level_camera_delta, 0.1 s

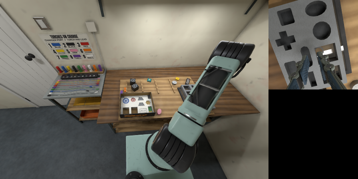R 558 622 482, -1 100 0, -100 -1 -6, 24. Base. Camera 724, 0 78 63, 100 0 0

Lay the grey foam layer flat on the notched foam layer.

R500508501501500499500 B500500500
